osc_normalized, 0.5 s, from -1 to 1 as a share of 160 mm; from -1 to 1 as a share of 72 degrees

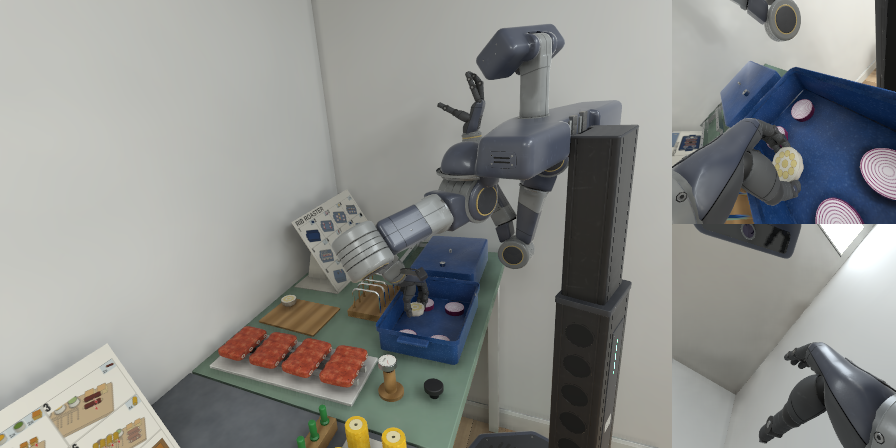R 334 -154 630, 66 14 74, -69 -27 67, 96, tips 15 -12 123, 21 106 124, 4 106 125, -13 107 122, -28 104 102. L 278 178 56, 0 -1 -100, -8 100 -1, 46, tips 15 -14 124, 24 -74 126, 6 -75 125, -10 -42 56, -22 -42 51. Base. Camera -374 971 694, 73 -60 -33, -66 -73 -13

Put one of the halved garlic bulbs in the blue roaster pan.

[0.000, 0.000, 0.000, 0.000, 0.000, 0.000, -1.00, 0.000, 0.000, 0.000, 0.000, 0.000, 0.000, 0.000, 0.000, 0.000, 0.000, 0.000, 0.000, 0.000, 0.000, 0.000, -0.002, -0.006, -0.122, 0.000, 0.000, 0.000, 0.35, 0.000, 0.000, 0.000, 0.000, 0.000, 0.000, 0.000, 0.000, 0.000, 0.000, 0.000, 0.000, 0.000, 0.000, 0.000, 0.000, 0.000, 0.000]
